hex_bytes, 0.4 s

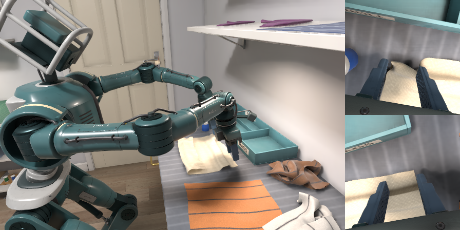R 186 451 681, 21 98 4, 13 1 -99, 42. L 149 450 880, 21 98 2, 14 0 -99, 42. Base. Camera 498, -3 39 92, 100 7 0

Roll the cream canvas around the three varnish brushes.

7FB7C59098008008009F27C584C9158008008009D6800800800
